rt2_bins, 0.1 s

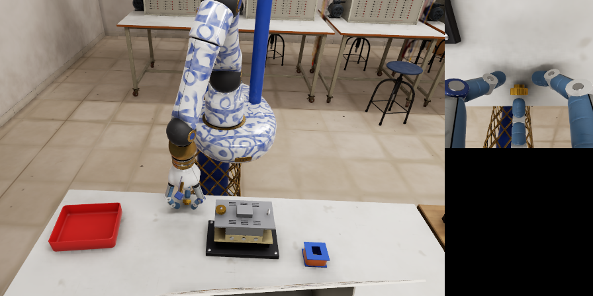R 374 -172 29, -1 1 -100, -68 -73 1, 39, tips 0 -27 146, 24 14 146, -24 14 146. Base. Camera 1026 -203 703, -79 16 -59, 18 98 3

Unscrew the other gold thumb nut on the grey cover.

0 128 128 128 128 128 128 185 128 128 128 128 128 128 128 128 128 128 128 128
